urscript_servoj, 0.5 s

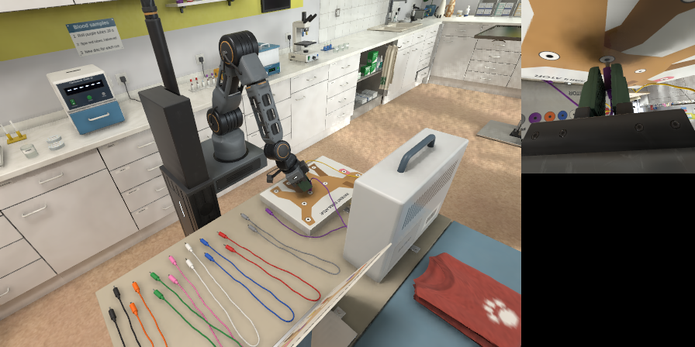R joints 90 23 137 95 24 -140, 138 -372 72, 41 -35 -85, 64 77 -1, 11. Torso joints 575. Base. Camera -455 -889 699, 49 65 -58, 76 -65 -8
servoj([1.5642, 0.3975, 2.3864, 1.6509, 0.4161, -2.4451])
rq_move(224)
set_torso([0.575])
set_base([0.000, 0.000, 0.0000])

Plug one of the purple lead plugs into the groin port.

servoj([1.5638, 0.4295, 2.3819, 1.7118, 0.4188, -2.5121])
rq_move(255)
set_base([0.000, 0.000, 0.0003])
